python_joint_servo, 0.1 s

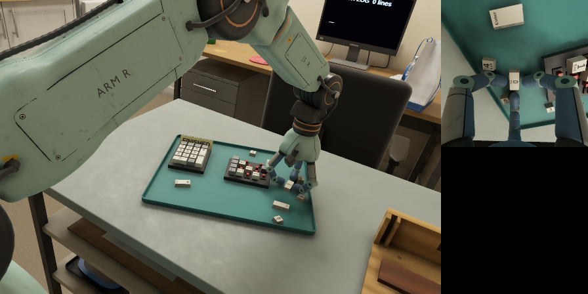R joints 106 60 68 12 56 -84, -219 -614 9, 0 0 -100, 87 -50 0, 29, tips 0 -23 132, 19 11 132, -19 11 132. Torso joints 191. Base. Camera -318 62 468, 35 -79 -50, -88 -46 12
arm.servo_j([1.854, 1.052, 1.179, 0.215, 0.976, -1.458])
arm.gripper.move(0.029)
arm.move_thumb(0.000, -0.023, 0.132)
arm.move_index(0.019, 0.011, 0.132)
arm.move_middle(-0.019, 0.011, 0.132)
torso.move(0.191)
base.move(0.000, 0.000, 0.000)

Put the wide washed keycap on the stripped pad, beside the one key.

arm.servo_j([1.855, 1.050, 1.183, 0.217, 0.971, -1.461])
arm.gripper.move(0.028)
arm.move_index(0.019, 0.010, 0.132)
